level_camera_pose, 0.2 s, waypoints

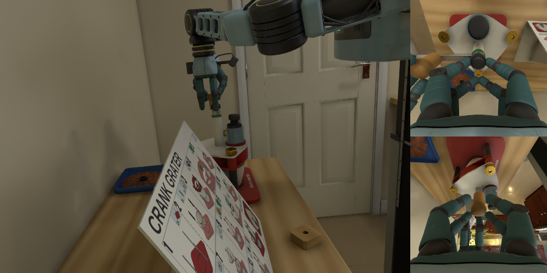R 6 142 979, 4 85 -53, 100 0 7, 23, tips 18 -20 131, 19 20 131, -19 20 131, -19 -21 131. L -6 157 873, 0 100 0, 0 0 -100, 21, tips 18 18 131, 19 -19 131, -19 -6 127, -19 6 126. Base. Camera 414, -3 27 96, 99 10 0
R502536495504585447600500507023t500500500i500500500m500500500r500500500 L498539468500600500500500400021t500500500i500500500m500500500r500500500 B500500500

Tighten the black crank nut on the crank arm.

L499539471500600500440501420006t500487496i500520491m500507497r500493497
